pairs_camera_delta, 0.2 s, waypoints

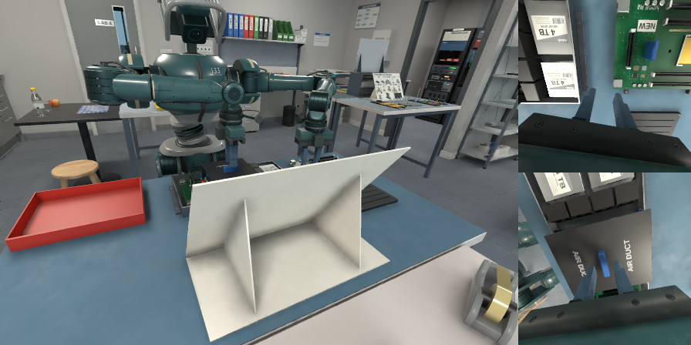R -87 -37 773, -5 89 44, 42 42 -80, 31. L 172 -30 842, -5 89 45, 97 -6 22, 33. Base. Camera 419, 5 -89 -44

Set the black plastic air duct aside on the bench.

R: position x=+0 y=+8 z=+6 | L: position x=+0 y=+0 z=+0 | base forward=+0 left=+0 turn_left=+0.0
